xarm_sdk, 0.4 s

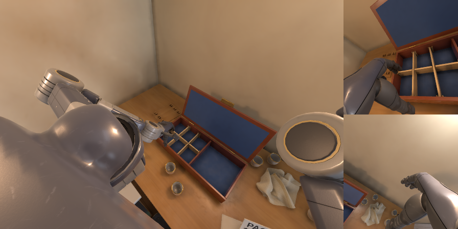R 558 -81 1442, 0 0 -100, 100 0 0, 96, tips 15 -12 123, 21 106 124, 4 106 125, -13 107 122, -28 104 102. L 366 360 938, 9 -6 -99, -91 -42 -6, 88, tips 15 4 125, 23 -98 126, 6 -99 125, -10 -40 66, -21 -39 59. Base. Head 45 47. Camera 90 59 1563, 48 48 -74, 71 -70 0
right.set_servo_cartesian([558.2, -80.6, 1441.7, -179.9, 0.1, 90.0])
right.set_gripper_position(850)
right.move_thumb(14.9, -12.0, 123.1)
right.move_index(21.1, 105.6, 124.2)
right.move_middle(3.9, 106.3, 125.3)
right.move_ring(-12.6, 106.7, 121.6)
right.move_little(-28.2, 104.4, 102.2)
left.set_servo_cartesian([366.3, 360.5, 938.5, -176.6, -5.1, -65.4])
left.set_gripper_position(778)
left.move_thumb(15.3, 4.5, 125.0)
left.move_index(23.3, -98.4, 125.6)
left.move_middle(6.3, -98.6, 125.3)
left.move_ring(-9.7, -40.2, 66.1)
left.move_little(-20.9, -39.2, 59.3)
base.move(0.0, 0.0, 0.0)
head.move(45.2, 47.3)

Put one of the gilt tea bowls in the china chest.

right.set_servo_cartesian([558.0, -80.3, 1441.0, -179.9, 0.1, 90.0])
left.set_servo_cartesian([347.2, 342.3, 932.2, -177.3, -4.2, -81.5])
left.set_gripper_position(720)
left.move_thumb(15.3, 5.5, 124.4)
left.move_index(23.4, -98.5, 125.5)
left.move_middle(6.2, -96.1, 125.3)
left.move_ring(-9.8, -40.2, 65.8)
left.move_little(-21.1, -39.3, 59.4)
base.move(-0.1, 0.0, 0.0)
head.move(45.1, 47.3)
